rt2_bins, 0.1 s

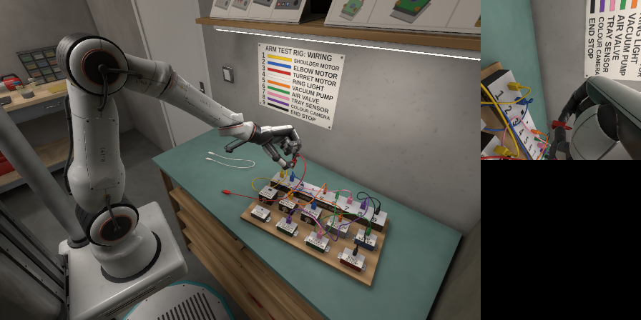R 670 -26 175, 30 -69 -66, 92 39 1, 0, tips 25 52 154, 26 80 157, 9 64 89, -14 61 79, -31 59 72. Base. Camera 162 -526 731, 39 70 -60, 85 -53 -7

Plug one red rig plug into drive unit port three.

0 137 125 117 122 123 127 255 128 128 128 128 128 128 128 128 128 128 128 128 128 128 128 128 128 128
